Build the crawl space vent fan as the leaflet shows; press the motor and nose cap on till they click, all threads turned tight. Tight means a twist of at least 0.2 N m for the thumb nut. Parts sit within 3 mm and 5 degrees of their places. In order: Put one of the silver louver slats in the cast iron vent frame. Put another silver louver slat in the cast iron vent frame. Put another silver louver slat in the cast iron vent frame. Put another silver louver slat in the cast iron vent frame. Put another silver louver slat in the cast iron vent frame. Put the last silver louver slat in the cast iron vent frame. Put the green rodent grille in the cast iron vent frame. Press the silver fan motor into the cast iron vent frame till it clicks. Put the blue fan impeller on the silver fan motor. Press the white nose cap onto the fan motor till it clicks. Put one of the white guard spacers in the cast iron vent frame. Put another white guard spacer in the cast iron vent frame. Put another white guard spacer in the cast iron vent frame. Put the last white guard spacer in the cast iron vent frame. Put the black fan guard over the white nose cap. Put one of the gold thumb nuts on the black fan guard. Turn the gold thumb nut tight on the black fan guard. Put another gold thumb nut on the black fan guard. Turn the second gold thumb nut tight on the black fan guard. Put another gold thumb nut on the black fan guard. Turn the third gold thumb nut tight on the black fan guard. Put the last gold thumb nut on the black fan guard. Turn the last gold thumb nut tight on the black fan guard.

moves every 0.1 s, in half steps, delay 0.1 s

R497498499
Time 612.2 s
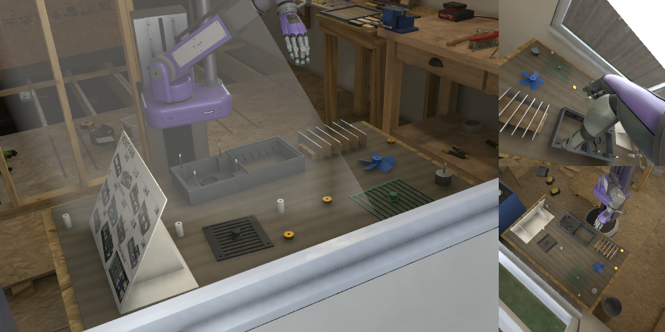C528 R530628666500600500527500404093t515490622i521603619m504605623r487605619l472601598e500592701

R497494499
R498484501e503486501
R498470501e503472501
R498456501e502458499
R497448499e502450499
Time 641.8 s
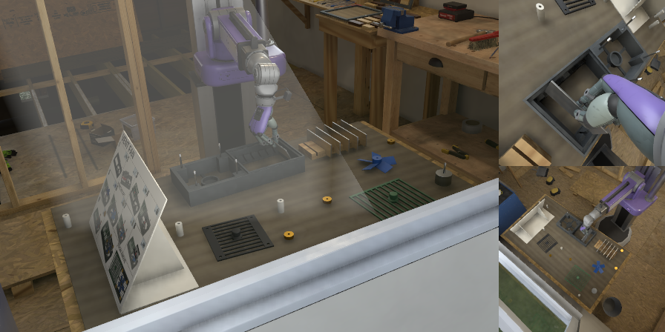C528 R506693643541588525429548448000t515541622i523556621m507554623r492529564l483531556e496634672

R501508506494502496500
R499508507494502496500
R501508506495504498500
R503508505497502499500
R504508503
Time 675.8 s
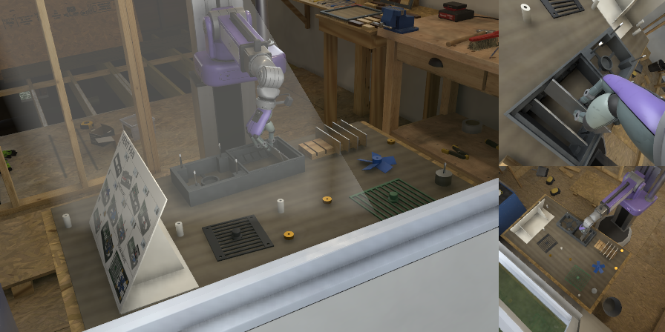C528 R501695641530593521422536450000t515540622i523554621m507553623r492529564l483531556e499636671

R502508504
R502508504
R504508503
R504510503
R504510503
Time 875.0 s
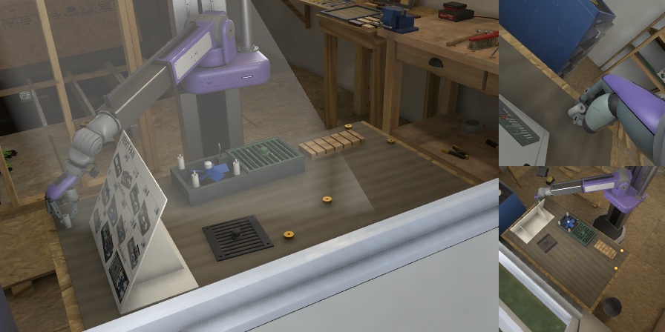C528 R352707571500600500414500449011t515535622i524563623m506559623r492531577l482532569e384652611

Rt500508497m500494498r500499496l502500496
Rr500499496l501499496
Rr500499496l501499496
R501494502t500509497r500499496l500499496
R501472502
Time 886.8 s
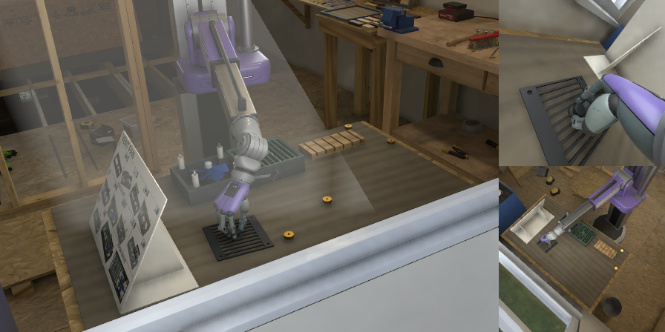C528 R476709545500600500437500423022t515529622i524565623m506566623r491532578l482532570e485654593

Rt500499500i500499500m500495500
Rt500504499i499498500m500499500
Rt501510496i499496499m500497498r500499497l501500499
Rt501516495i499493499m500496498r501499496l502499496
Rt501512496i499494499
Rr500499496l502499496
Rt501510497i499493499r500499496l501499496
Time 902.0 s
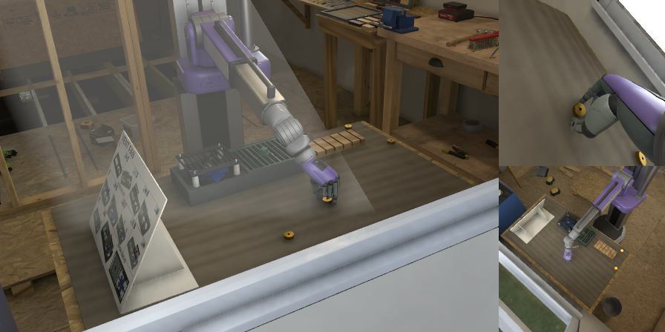C528 R541711582500600500582500443014t515524622i515571623m506537587r491531578l482532570e507656617

Rt500505500i500498500
hold
Rt500499500i500498500
Rt500502499i500499500m500500499
Rt500507497i500494499m500499497r500500498l501500499
Rt501510497i501492499m500498496r500499496l502499496
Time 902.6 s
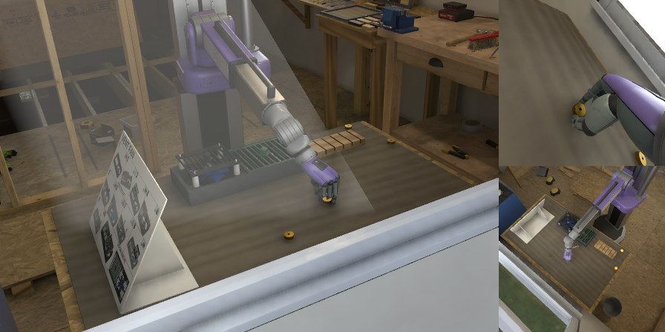C528 R541711582500600500582500443009t515529622i515569623m506537587r491531578l482532570e507656617

Rt500505499i500496500m500498496
Ri501496499m500498496r500499496l501499496
Rm501498496r500499496l501499496
Rt500506499i501494499m501498496r500499496
Rm500499496r500499496l501500497
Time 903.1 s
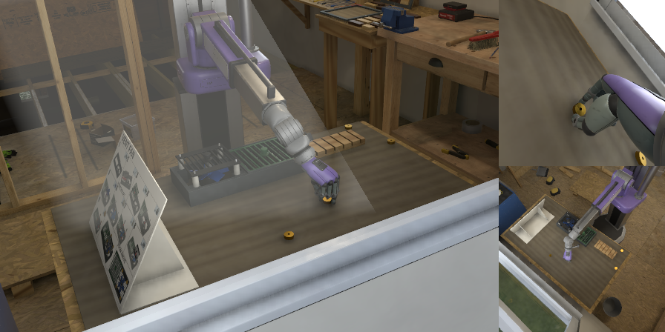C528 R541711582500600500582500443006t515530622i516568623m507534581r492530573l483531564e507656617

Rm500499496r500499496
hold
hold
hold
hold
Rm500500499r500500498
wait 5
R498472501
R498444501
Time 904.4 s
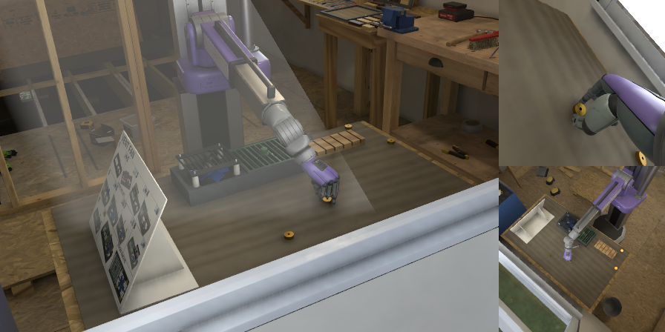C528 R541711582500600500582500443005t515531622i516568623m507533576r492529569l483531561e507656617

R496412502
R496392502
R495384503
R487390504500496500500t501507498i500492499m500500499r500500497l500500499
R459418507500488500500t501509497i501491498m500500497
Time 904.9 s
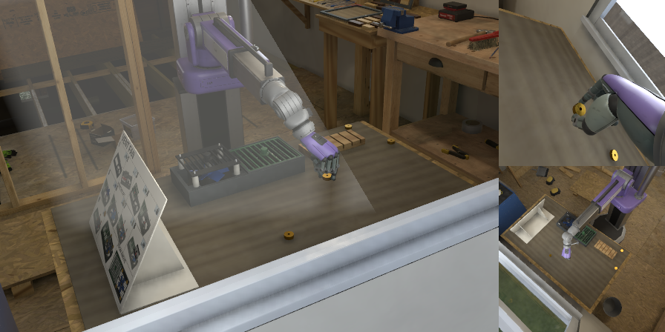C528 R541688582500600500582499443005t515531622i516569623m507533576r492529569l483531561e506636618

R430448511502478499500t501510497i501489498m500500496r500500496l501500498
R405476515502470499500t501512496i502488498r500500496l501500498
R386492517500466500500t501513496i501487498m500500497l501500498
R378498519500464500500r499500497
R381500520502462499500i502486497m500500498r499500497
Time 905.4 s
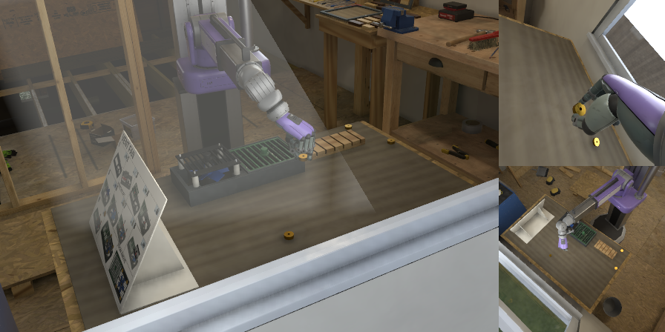C528 R521675584500600499592499462004t516532622i515568623m507533572r492529566l483531558e487625616

R382500517500462500500
R380502513498464501500
R382502513498466501500
R379502512499464503500
R378502514501464502500
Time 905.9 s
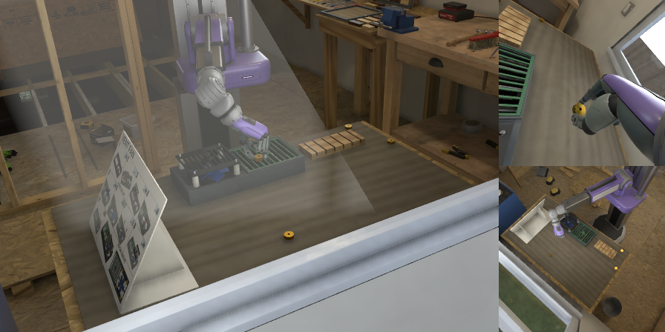C528 R490675588501600498600499494003t516532622i516567623m507533570r492529564l483531557e460625612

R382502517501464502500
R381502520502462504500
R381500524504460503500
R394502524505464502500
R410508521505470502500
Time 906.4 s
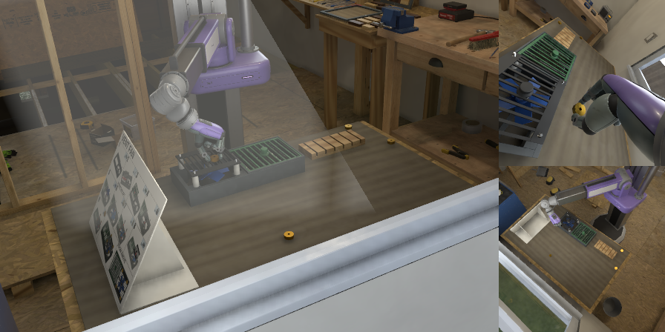C528 R458676592501600498596500529003t516532622i516567623m507533570r492529564l483530557e435625607

R442522513503480501500
R472532507
R493530503501496502500
R498520501
R498510501
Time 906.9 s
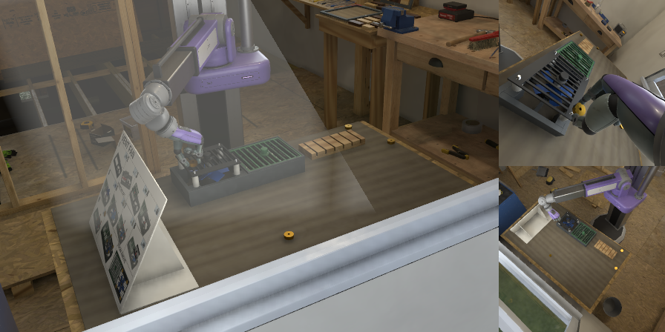C528 R444681595501600500590499543003t516532622i516567623m507533570r492529564l483530557e425630605

R499504503
hold
R501500502
hold
hold
hold
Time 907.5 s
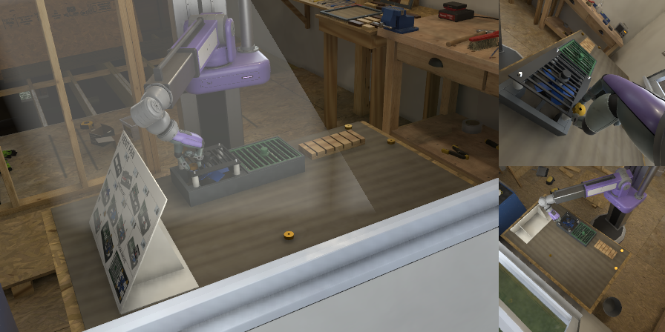C528 R444683595500600500590500544003t516532622i516567623m507533570r492529564l483530557e425632605

hold
hold
hold
R501498502
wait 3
R501500502
R501502502
R500506500502500499500
R500506500
R501506502
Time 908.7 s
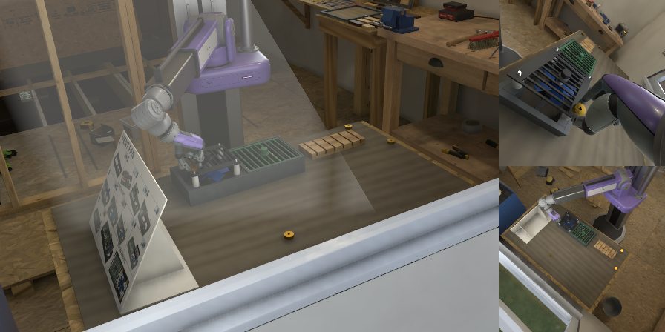C528 R445685595501600501590499544003t516532622i516567623m507533570r492529564l483530557e425633604

R499506503
R499504503
hold
hold
R501500502500546500500t500516494i501485497
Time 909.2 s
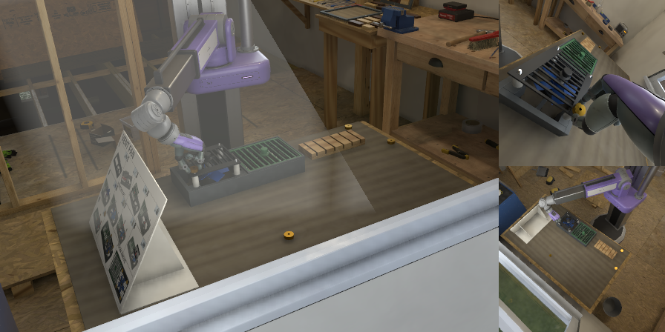C528 R445686595501600501590499543003t516531622i516567623m507533570r492529564l483530557e425634604

R499500503500594500500t501518493i502484496
R498498505500612500500t500518493i502483496
R499500503498604501500t500513495i502487497
R499500503497566499500t501504499i501496500r500500499l500501500
Rt501500500i500501500r500499500l500500499
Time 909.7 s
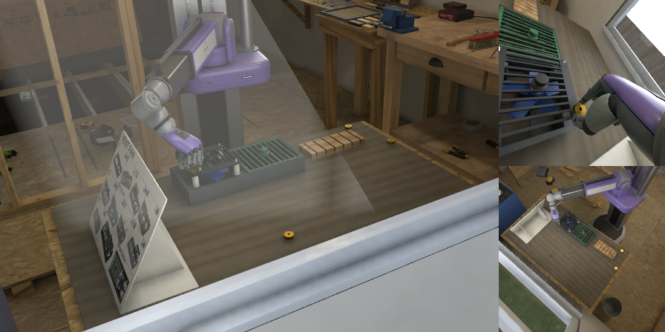C528 R445686596501600501594500467003t515531622i515567623m507533570r492529564l483531557e422634623

Rt502499500r500500501l500500501
Rt501499500i499500500r500501500l501500500
R500498500t501499500i499500500r500501500
Rt500497500i499503500
Rt500491500i500507500m500500504r500500503l500500502
R501498502500502500500i500508500m500501505l500500508
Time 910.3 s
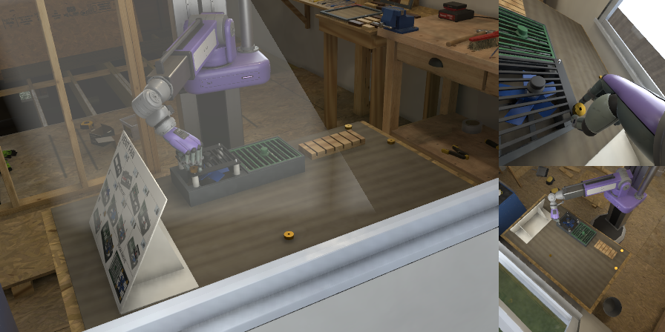C528 R444686596501600500593499463008t516528622i515570623m507533570r492529565l483531557e422634627

Ri500504500m499502511r499501510l500500506
Rt499498500m500501506l500501509
R498500501i500498500m500500508l500501505
R496498502i500498500m500501506r500502504l500502507
R492498506m499502507r500501502l500501502
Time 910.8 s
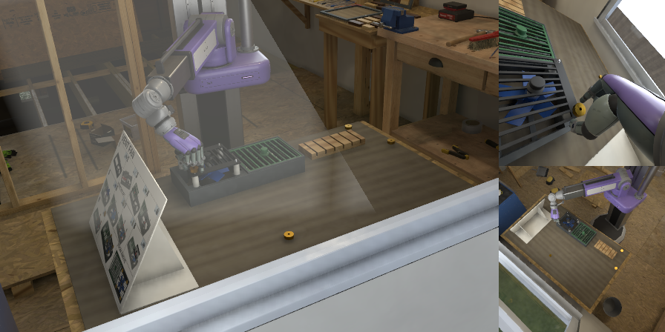C528 R444686596501600500592499462019t515521622i515575623m507534581r491530575l482531566e422634627

R486496507499498503500r500501502l500501502
R484496499499494503500l500500502
R484498490500492500500m500501501
R481500487500490500500i500496500
R479500488500488500500i500495500
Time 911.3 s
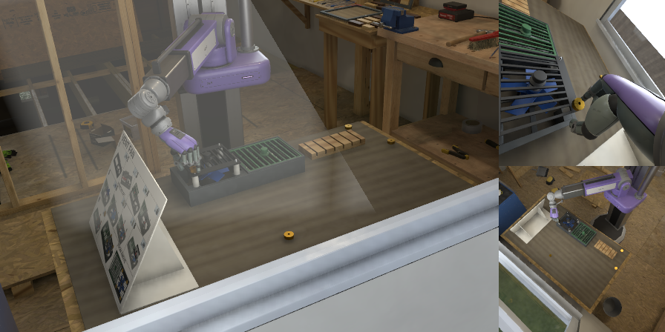C528 R441686595500600500594500466021t515521622i515578623m506536587r491531578l482532570e420634626

R476498496500488500500i500494500
R475498503500490500500i500492499
R479498512500490500500i501491499
R485498519500488500500i502491499
R491498522501488502500
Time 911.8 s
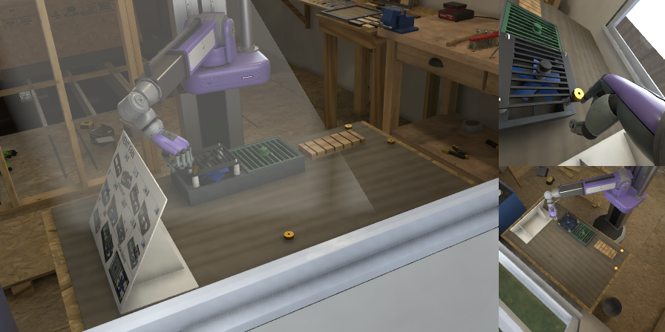C528 R435686594500600499597499475019t515521622i514573623m506536587r491531578l482532570e414634622

R498500523501488502500
R506500522500488500500i500502501
R509498518500488500500i499504501
R511498514500488500500i499505501
R516498510502488499500i499506500
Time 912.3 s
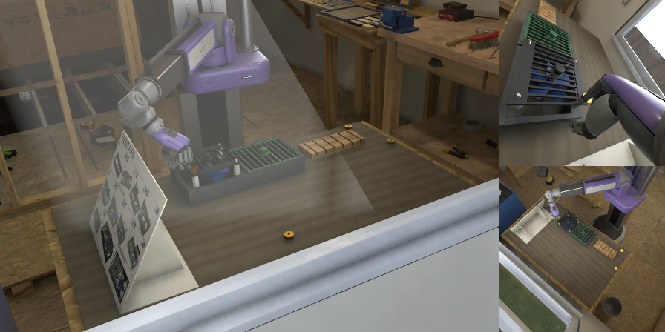C528 R436686599500600499599500486016t515521622i515568623m506536587r491531578l482532570e414634624

R522500505502488499500i500508500
R523500498500490500500i500509500
R521500488500490500500i499511501
R515498481500488500500i498510501
R509498478500488500500i498508500
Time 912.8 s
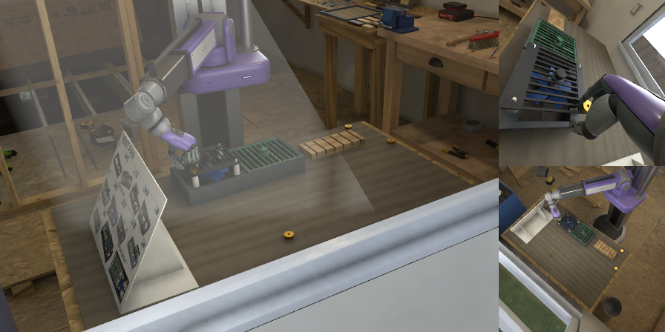C528 R440686599500600500600500497019t515521622i516574623m506536587r491531578l482532570e418634621

R506498480500490500500
R503500479500490500500i499500500
R499500479499490498500i499497500
R495498480499490498500i500495500
R490498483500490500500i500494500
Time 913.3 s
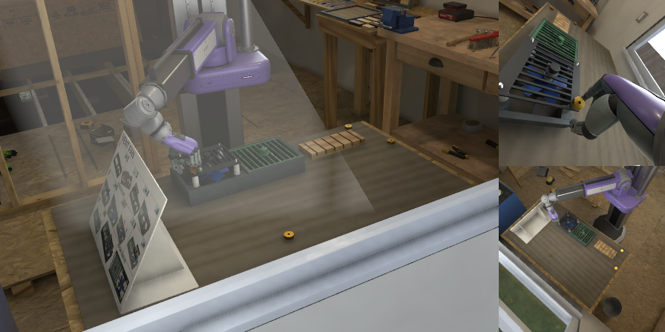C528 R441686593500600500600500507022t515521622i514580623m506536587r491531578l482532570e420634612

R482498486500488500500i501493500
R477500493500488500500
R477500502500490500500i501494499
R479498512500490500500i502493499
R485498519501488502500
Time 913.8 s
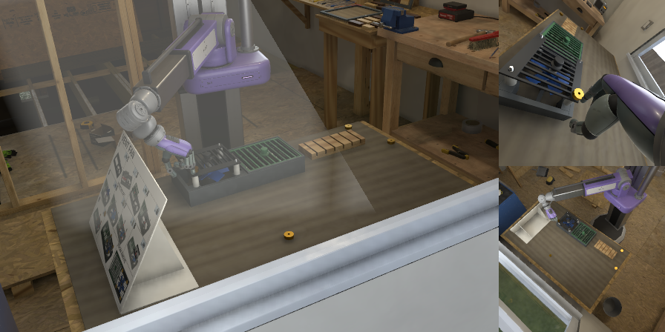C528 R437686590501600500599499517020t515521622i514575623m506536587r491531578l482532570e416634606

R490498525501486502500
R496498524500488500500
R500500522500488500500i500503501
R505500520500488500500i500504501
R512498516500488500500i500504501
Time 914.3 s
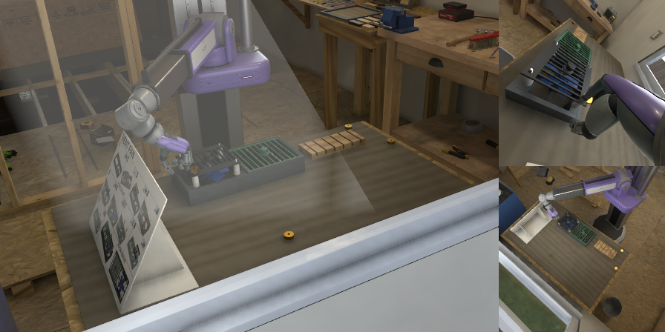C528 R435686595500600500596500528017t515521622i516570622m506536587r491531578l482532570e415634608

R519498511500488500500i499506501
R520498506500490500500
R521498499500490500500i499505500
R520498490500490500500
R517500485500488500500i498506500
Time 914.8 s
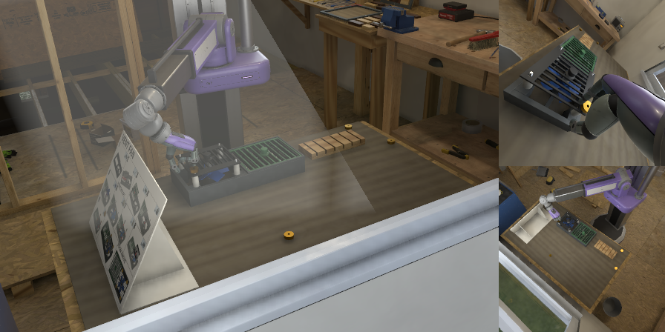C528 R440686597500600500593500538018t515521622i516572623m506536587r491531578l482532570e420634608

R514500482500490500500
hold
R500498496i499497500
Ri499496499
Ri500495499
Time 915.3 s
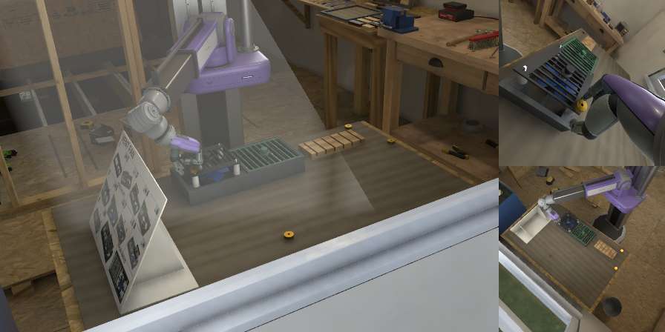C528 R442686594500600500590500543022t515521622i514579623m506536587r491531578l482532570e423634603

Ri500494499
Ri501493499
R500498500i501493500
R501496493500498500500i501492500
R502496486i501492500
R498498481i501491500
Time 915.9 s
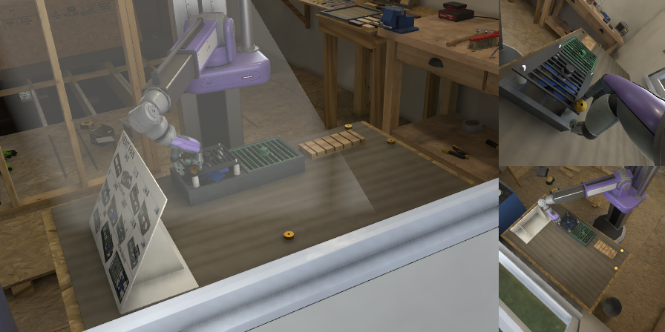C528 R442686593500600500590500543021t515521622i515578623m506536587r491531578l482532570e423634603

R492498479i501490500
R484498481
R478498486i501490500
R474498497i501490499
R473500509
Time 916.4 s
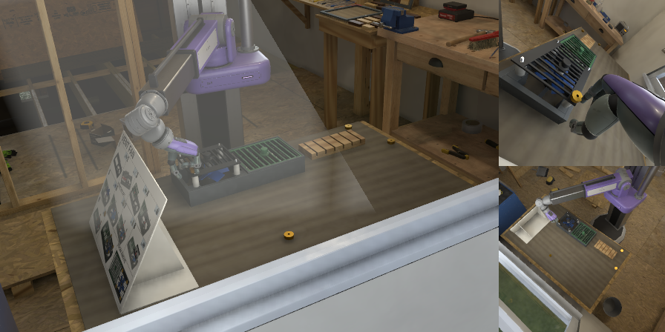C528 R441686588500600500590500544019t515521622i514574623m506536587r491531578l482532570e422634598

R478500515i501496499
R485498519i500504500
R491498522i500507501
R494498525i499507501
R501498524i499506501
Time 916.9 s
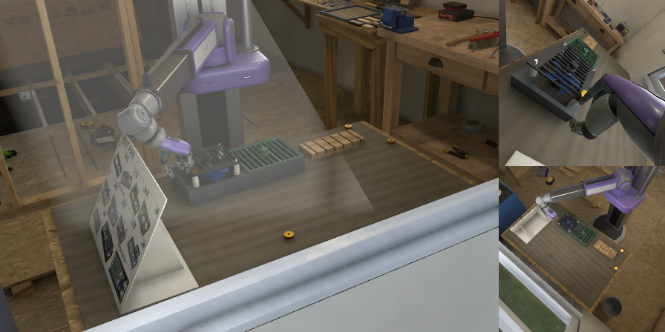C528 R435686592500600500590500544016t515521622i515569622m506536587r491531578l482532570e417634601

R509498522i499506501
R517498516i499507500
R521498512i499509500
R523498502i499509500
R523498493
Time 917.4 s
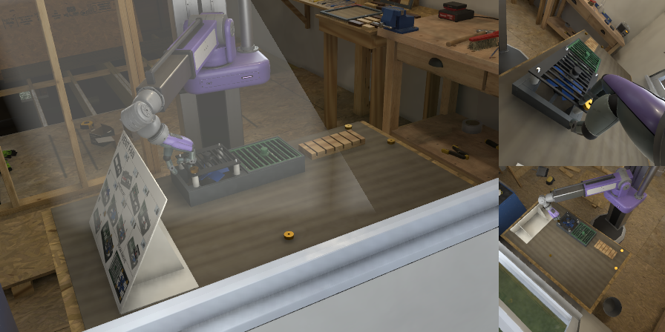C528 R437686597500600500590500544017t515521622i515570623m506536587r491531578l482532570e419634606

R521498488i499507499
R515500484
R511500481i499500499
R507498481i499498500
R502498481i500496500
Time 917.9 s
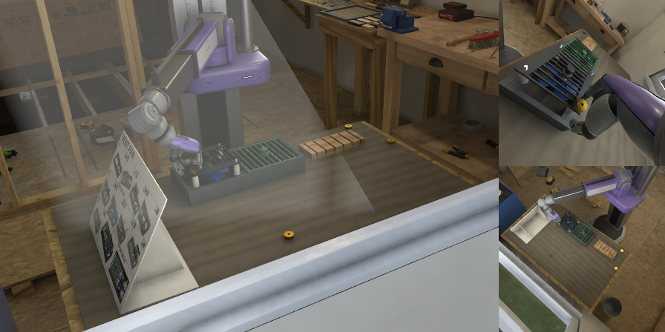C528 R442686593500600500590500544022t515521622i515580622m506536587r491531578l482532570e423634602

R495498480i500495500
R486498485i500494500
R480498490i500494500
R475498499i501493500
R474498506i502491500
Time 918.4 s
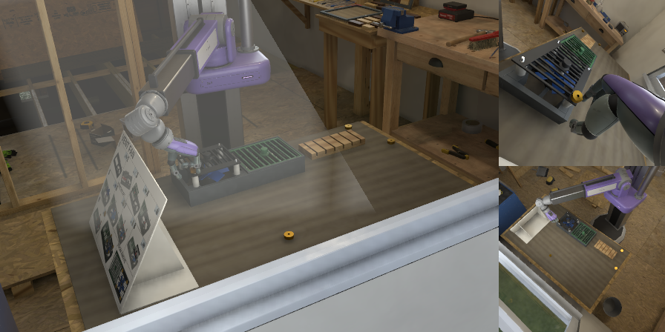C528 R441686589500600500590500544022t515521622i513580623m506536587r491531578l482532570e422634598

R477500516i502491500
R479500526i502492500
R483500535i502494500
R494498529i500500501
R502500523i500503501
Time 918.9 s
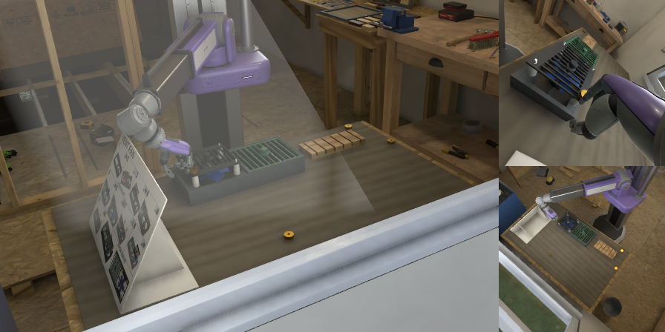C528 R435686592500600500590500543017t515521622i516569622m506536587r491531578l482532570e417634601

R508500521i499504500
R515498517i499505500
R520498510i499506500
R521498503i499506500
R522498494
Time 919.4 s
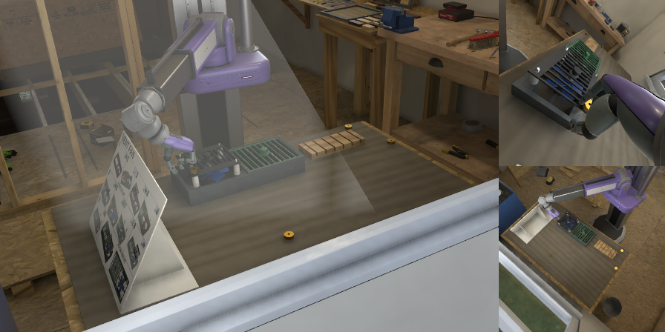C528 R438686597500600500590500544017t515521622i516570623m506536587r491531578l482532570e420634606

R520498486i499507499
R516500483i498505499
R507500488
Ri498498499
Ri499496500
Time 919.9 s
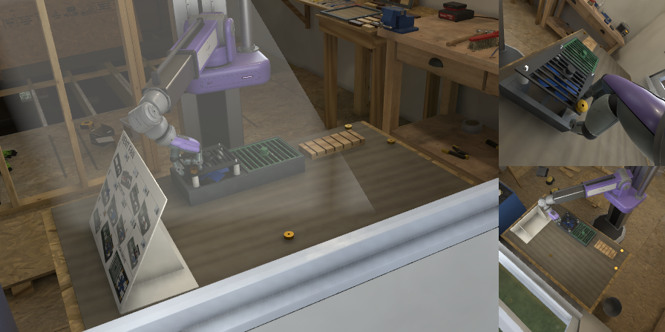C528 R442686594500600500590500544022t515521622i515579623m506536587r491531578l482532570e423635603

Ri500495500
Ri500494500
R501496493i501493500
R504496485i501492500
R499498480i501492500
R492498479i501491500
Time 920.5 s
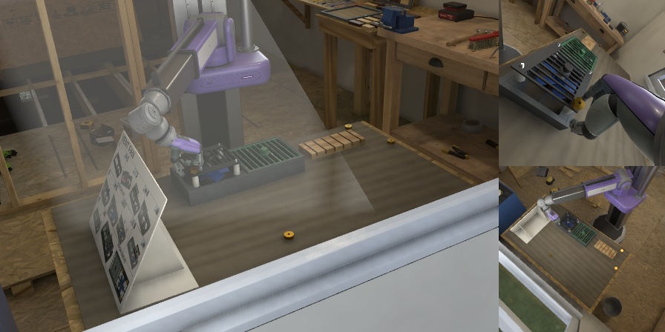C528 R443686592500600500590500544021t515521622i515578623m506536587r491531578l482532570e424634602

R485498483i501491500
R479500488i501490500
R474500497i501490500
R472498507
R477498518498500501500
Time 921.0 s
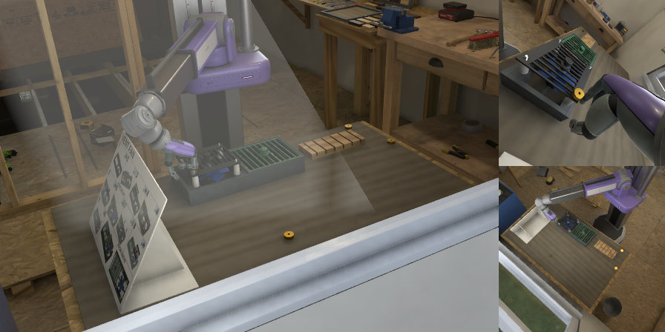C528 R438686588500600500590500543017t515521622i515570623m506536587r491531578l482532570e420634597

R485498520i501500500
R491498522500500500500i500505500
R493498523i500506500
R500500522
R508500521i499505500
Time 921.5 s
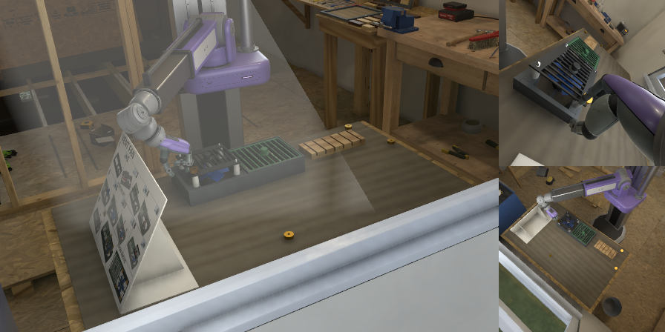C528 R435686594500600500590500543017t515521622i516570623m506536587r491531578l482532570e417634602

R517498516i499506500
R521498512
R524498504i499509501
R524498495i498510501
R520498486i498509500
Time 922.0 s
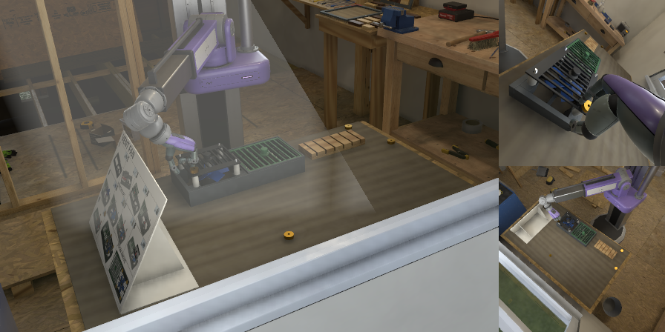C528 R439686597500600500590500543019t515521622i516573623m506536587r491531578l482532570e420635606

R515498481
R511498481i498500500
R507500481i499497500
R500500482i499496500
R495498480i500495500
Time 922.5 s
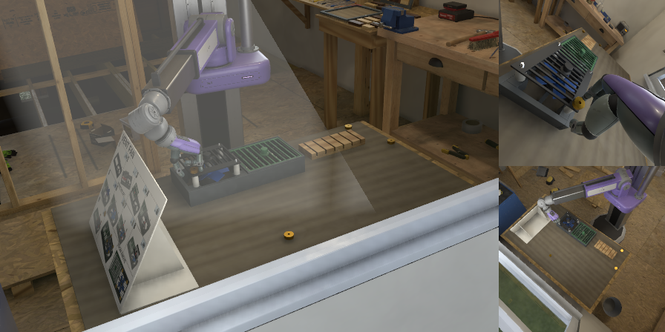C528 R443687592500600500590500543022t515521622i514580623m506536587r491531578l482532570e424635602

R485498483i500494499
R480498490i501495499
R475498499i501494499
R475498508i501493500
R477498516i501493500
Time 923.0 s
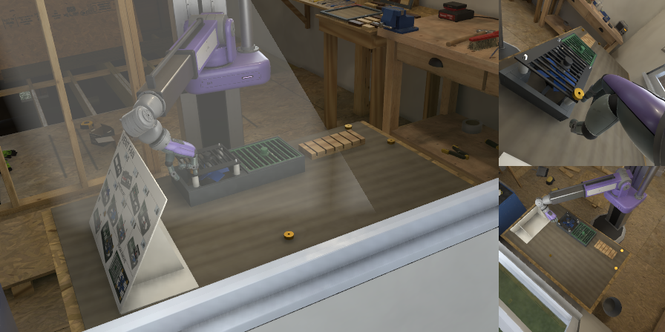C528 R439687588500600500590500543021t515521622i514577622m506536587r491531578l482532570e420635598

R481498525i501494500
R488498530i501498500
R495500527i501501501
R502500523i500503501
R509498522i499504501
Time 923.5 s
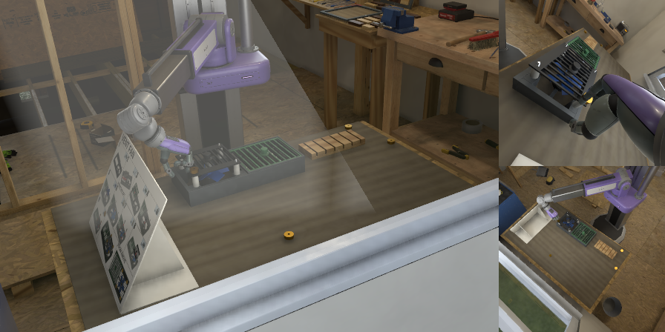C528 R435687594500600500590500543017t515521622i516569623m506536587r491531578l482532570e417635602

R516498519i499506500
R519498511i499506500
R521498501i499507500
R522498494
R521498488i498508499
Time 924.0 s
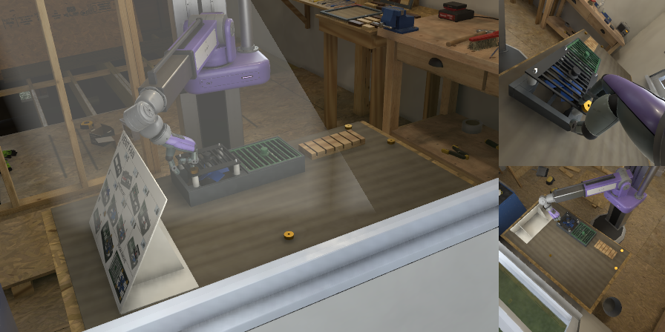C528 R439687597500600500590500543018t515521622i516571623m506536587r491531578l482532570e420635606

R516500483i498506499
R507500488
Ri499498499
Ri499496499
Ri499495499
R500498500i500494500
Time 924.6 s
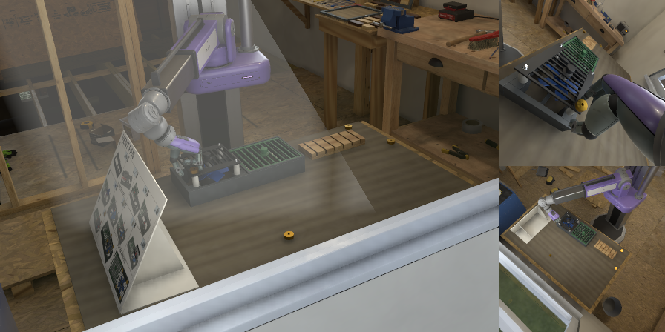C528 R442687594500600500590500543022t515521622i514580622m506536587r491531578l482532570e423635603

R503496492i500493500
R504496485i501493501
R499498480i501492500
R493498481i501492500
R485498483i501491500
